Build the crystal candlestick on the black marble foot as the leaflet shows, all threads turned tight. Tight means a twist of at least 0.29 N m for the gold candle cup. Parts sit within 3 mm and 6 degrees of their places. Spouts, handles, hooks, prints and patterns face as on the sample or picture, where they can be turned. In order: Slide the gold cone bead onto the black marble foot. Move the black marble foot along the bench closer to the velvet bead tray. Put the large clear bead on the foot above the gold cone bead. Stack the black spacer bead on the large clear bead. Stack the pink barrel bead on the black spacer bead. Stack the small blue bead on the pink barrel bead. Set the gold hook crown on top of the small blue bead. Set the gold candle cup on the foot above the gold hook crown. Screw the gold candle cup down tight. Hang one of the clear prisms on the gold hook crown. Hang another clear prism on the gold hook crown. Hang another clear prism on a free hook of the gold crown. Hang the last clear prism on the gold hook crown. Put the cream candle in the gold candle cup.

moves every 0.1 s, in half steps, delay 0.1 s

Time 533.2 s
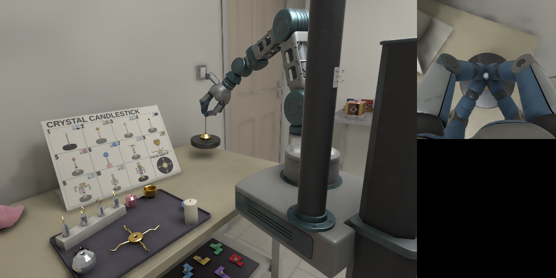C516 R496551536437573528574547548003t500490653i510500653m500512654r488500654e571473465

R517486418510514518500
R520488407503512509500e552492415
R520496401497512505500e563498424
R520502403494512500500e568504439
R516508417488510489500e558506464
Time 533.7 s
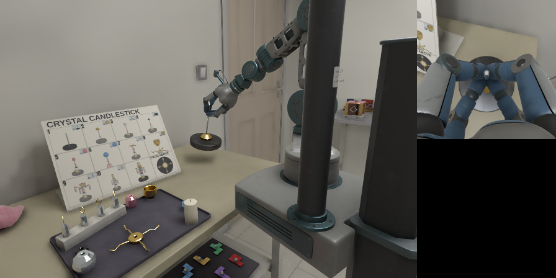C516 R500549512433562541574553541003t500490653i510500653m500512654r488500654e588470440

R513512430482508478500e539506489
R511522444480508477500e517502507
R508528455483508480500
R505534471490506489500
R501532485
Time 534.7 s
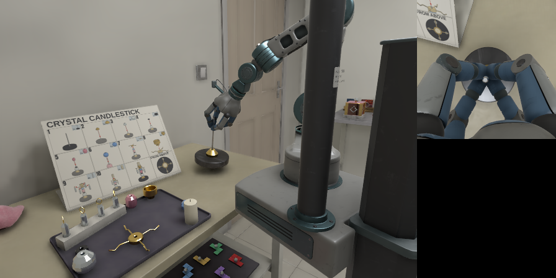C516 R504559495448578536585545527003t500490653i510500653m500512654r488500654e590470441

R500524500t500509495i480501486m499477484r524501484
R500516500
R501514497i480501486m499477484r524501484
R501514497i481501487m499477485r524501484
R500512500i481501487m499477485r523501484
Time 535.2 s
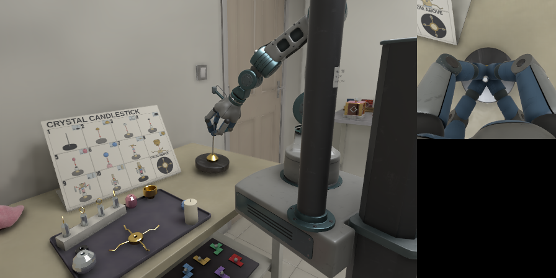C516 R504565495448578536585545527003t500490653i510500653m500512654r489500654e586469443

R500512500t500507496i485501490m499482489r518501488
Rt500502499i495500497m500494497r506500497
R502502499t500499500i501500500m500501500r499500500
Rt500497500i503500500m500503500r497500500
Rt500495500i504500500m500505500r495500500
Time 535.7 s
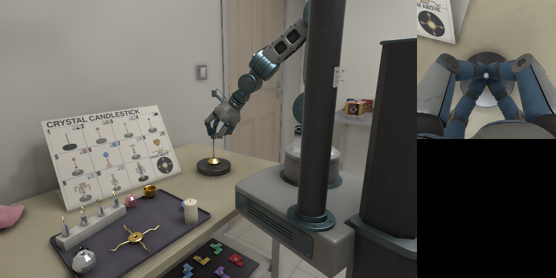C516 R503568495448578536585545527005t500489653i511500653m500513654r488500654e584469445

R503500497t500488502i512500502m500511502r488500502
Rt500485503i514500502m500512502r488500502
Rt500489503i514500502m500509502r490500502
Rt500495502i507500502m500505502r495500502
Ri502500501m500503501r497500501
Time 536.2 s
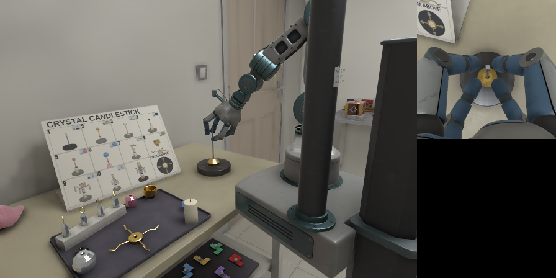C516 R504568495448578536585545527032t500473656i526500656m500525656r475500656e584469445

Ri499500501
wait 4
R500502500
hold
hold
hold
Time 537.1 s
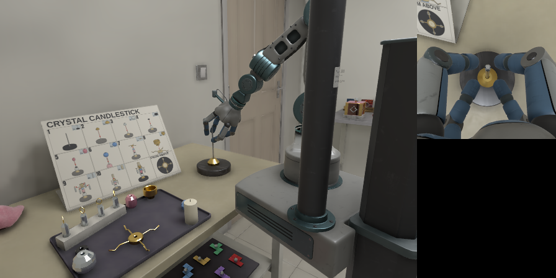C516 R504568495448578536585545527036t500472657i528500657m500528657r472500657e584469445

R516486491499496498500t500487500i512500500m500513500r487500500
R533474479499490496500t500475500i524500500m500524500r475500500
R555470456498484494500i523500500m500523500
R559474438497478492500r485500500
R534482417497472492500e558498458
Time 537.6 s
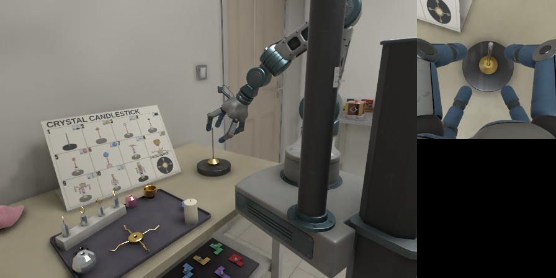C516 R512563488448579531584542534079t500450657i548500658m500548658r451500657e594470439

R495492403497470492500e525494475
R462500399497474492500e496496493
R443504405496478495500e480498509
R436506410497478497500
R434506410497478497500
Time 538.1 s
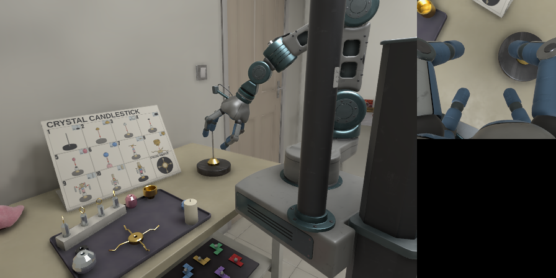C516 R506562463447583517577538552086t500447657i552500658m500552657r448500657e600469434

R432506411499478496500
R432506411499476496500
R432506411497476499500e434502522
R433506413496478501500e428502524
R433508413497478503500e422502520
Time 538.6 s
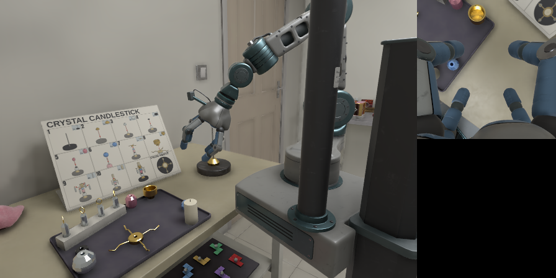C516 R486564437447585503564538567086t500447657i552500658m500552657r448500657e581470442

R433508413499478503500e417502511
R433506413499476503500e416504501
R433504413499476503500
R435506412499478503500
R434506410498478501500
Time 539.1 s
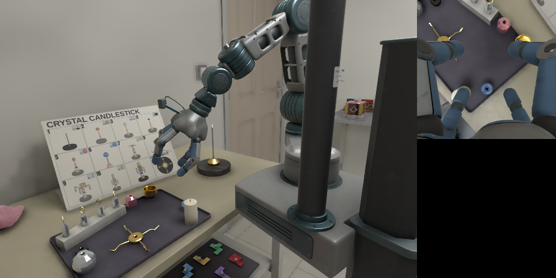C516 R470566416446584492550539577086t500447657i552500658m500552657r448500657e563471442

R432506411496476501500
R433506413497476503500
R434506415497478505500
R433506413498478507500
R433508413498478507500
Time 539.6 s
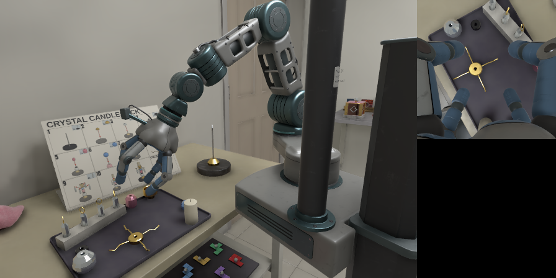C516 R452567392448583480532541585086t500447657i552500658m500552657r448500657e542475435

R435508412498478507500
R433508413496480508500
R434510415496482508500
R437516418498480507500
R442522427498480507500
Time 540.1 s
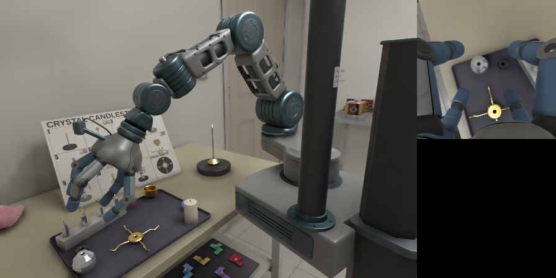C516 R432571366448579468512544589086t500447657i552500658m500552657r448500657e519485422

R458530449496484508500
R476530472496488508500
R491518491
hold
R501500502500500500500
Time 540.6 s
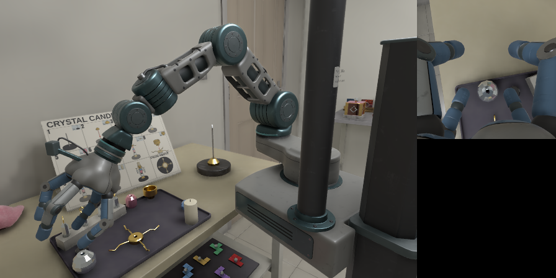C516 R426576358448577462502545589086t500447657i552500658m500552657r448500657e511490418

hold
hold
R498518501e497512499
R496538501e489526493
R496552501
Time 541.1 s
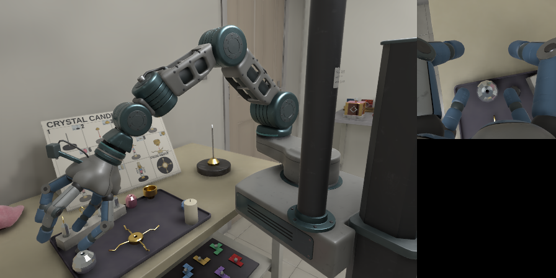C516 R426579358449577462502545589086t500447657i552500658m500552657r448500657e511491418

R498556501
R500552500
R500538500
R503528501
R503524501t500506500i494500500m500494500r506500500
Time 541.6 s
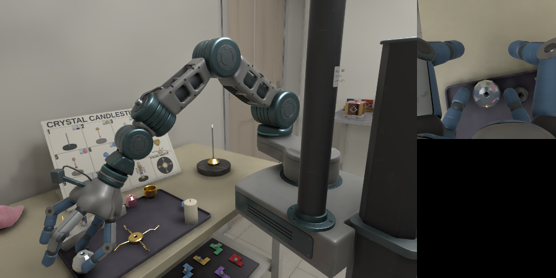C516 R425591358449577462502545589086t500447657i552500658m500552657r448500657e507497415

R501518502t500512500i488500500m500488500r512500500
R503510503t500512500i488500500m500488500
R506506504t500502500i495500499m500496499r504500499
R505506503t500499500i498500499m500497499r503500499
hold
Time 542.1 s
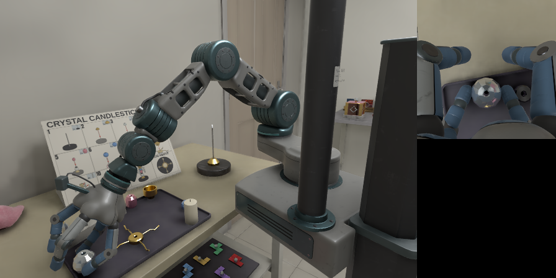C516 R426595359448577462502545589068t500457657i542500657m500545657r456500657e506499415

R503504501
R501500502
R501492502
R501470502499502498500
R501444504501508497500
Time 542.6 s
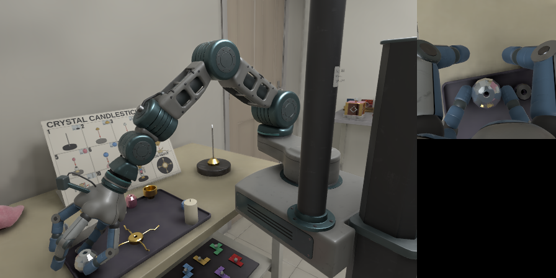C516 R427594359449577462502545589069t500456657i542500657m500545657r456500657e506499415

R512424523503518495500
R525420544502526493500
R537428568502528493500
R546444582502526493500
R549460589504524492500
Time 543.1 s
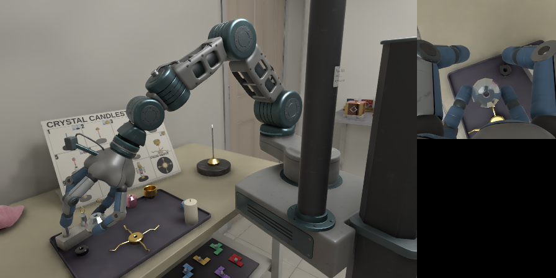C516 R432575370446580473521544588069t500456657i542500657m500545657r456500657e517487420

R550468593504524494500
R552470594503524495500
R552470594503524495500
R552472594503526495500
R551472595503526497500
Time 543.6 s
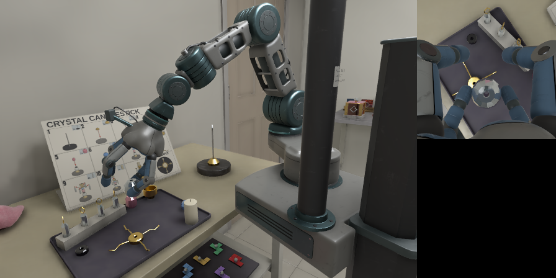C516 R447566397445583488543541581069t500456657i542500657m500545657r456500657e538476434

R552472594502524499500
R553472596502524499500
R553472596502524499500
R551472595504524499500
R551472595504524499500
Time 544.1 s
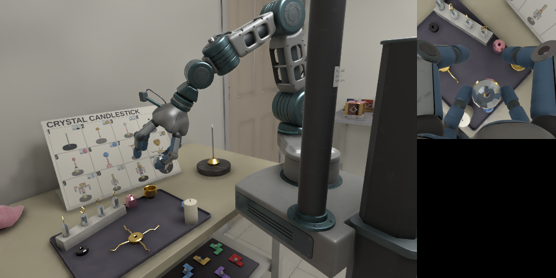C516 R461559423444583501560540570069t500456657i542500657m500545657r456500657e558471442

R551472595502524499500
R551472595502524499500e571496512
R550472593503526501500
R552472592503526503500
R550472593501524504500
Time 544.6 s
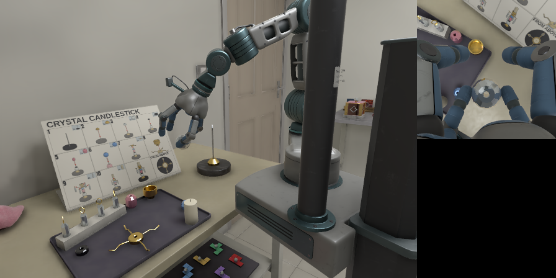C516 R474552445444582513572539557069t500456657i542500657m500545657r456500657e573470445

R550472593502524506500
R552472592502524506500
R552474594502522506500
R551476595501522504500
R549480591501520504500
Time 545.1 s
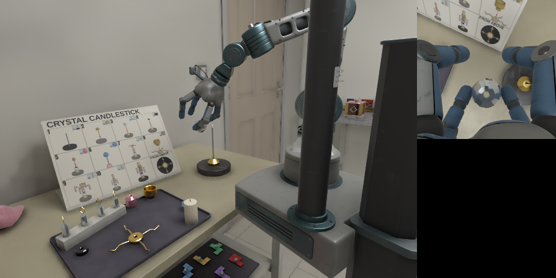C516 R488545470444579526580543541069t500456657i542500657m500545657r456500657e590469444

R545486584502518506500
R537494568501514504500
R527498548501508502500
R512498523
R503500508
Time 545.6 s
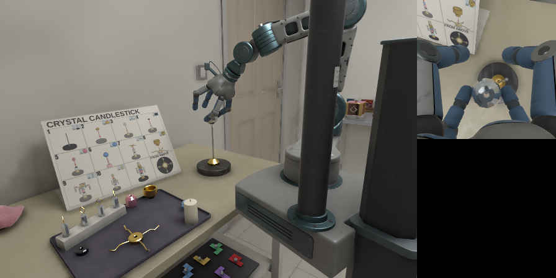C516 R498542489445577533583545532069t500456657i542500657m500545657r456500657e596470440

hold
hold
hold
hold
R501498510
R501498523
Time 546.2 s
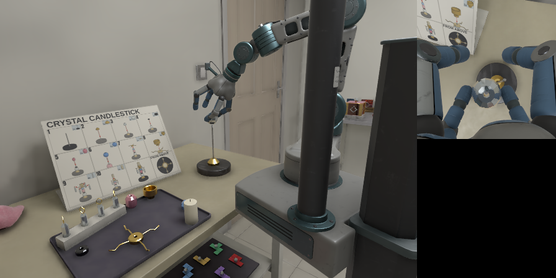C516 R498542489446577533583545532069t500456657i542500657m500545657r456500657e596470440

R499500530
R499502534
R498506532
R499508528
R501510521
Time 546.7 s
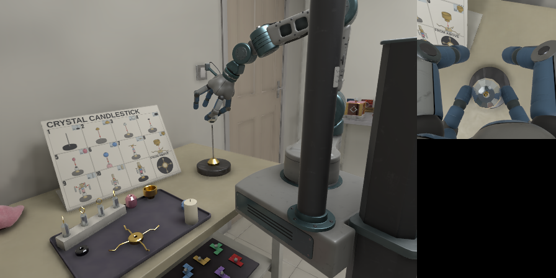C516 R497543497446577533583545532069t500456657i542500657m500545657r456500657e592469441

R500510513
R500514506
R501516502
R500518500
R500524500
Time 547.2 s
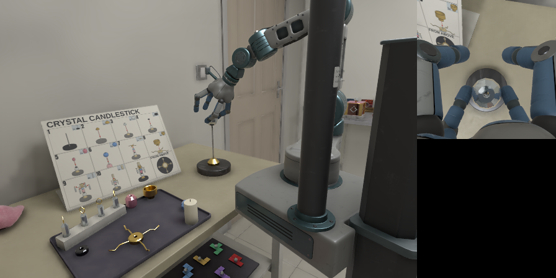C516 R498547499446577533583545532069t500456657i542500657m500545657r456500657e589469442

R500534500
R499544498
R499558498
R500570500
R500576500
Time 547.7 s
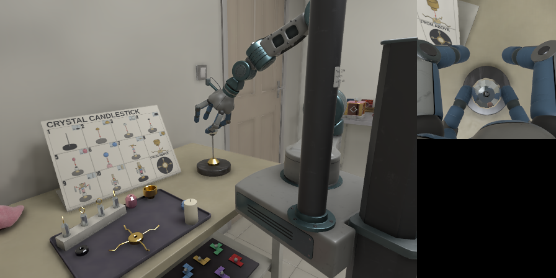C516 R497559499446577533583545532069t500456657i542500657m500545657r456500657e585469445

R502576499
R502574499
R502572499e455518530
R500558500e462520525
R502540499e472516518
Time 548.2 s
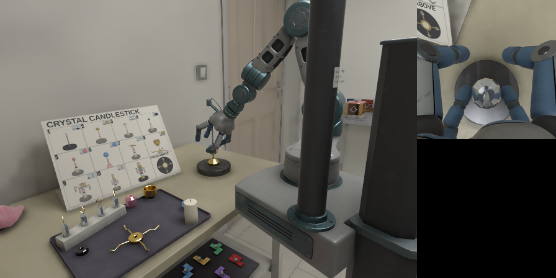C516 R497579499446577533583545532069t500456657i542500657m500545657r456500657e573472452

R500518500t500498500i502500500m500499500r501500500e488504508
Rt500495500i507500500m500504500r496500500
Rt500493500i509500500m500507500r493500500
Rt500494500i508500500m500507500r493500500
hold
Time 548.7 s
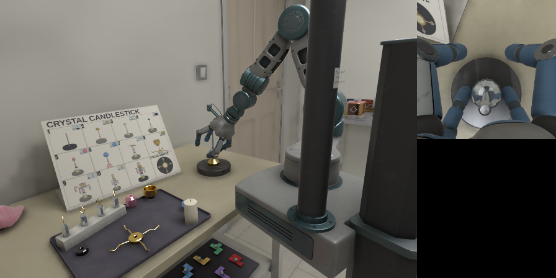C516 R497582499446577533583545532079t500451657i548500657m500549657r452500657e570474455

Rm500502500
R500496500t500506500i495500500m500494500r506500500
R500476500502498499500t500512500i489500500m500488500r512500500
R500452500506494498500t500508500i493500500m500492500r508500500
R499424498509488495500t500503499i494500499m500494499r506500499
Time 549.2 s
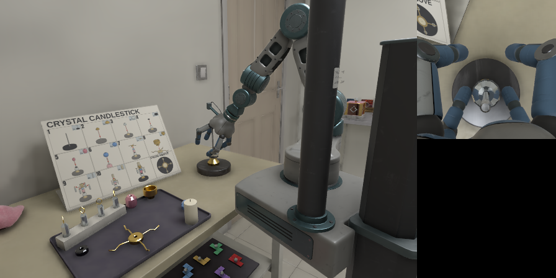C516 R497579499445577534583545533070t500456657i545500657m500545657r455500657e571474454

R499404498510482492500t500503500i497500500m500496500r504500500
R499394498512480492500
R496394493512478492500t500506499i493500499m500493498r508500498
R484408476516474491500t500501500i499500500m500499500r501500500
R471428457518470490500t500503499i495500499m500494499r506500499
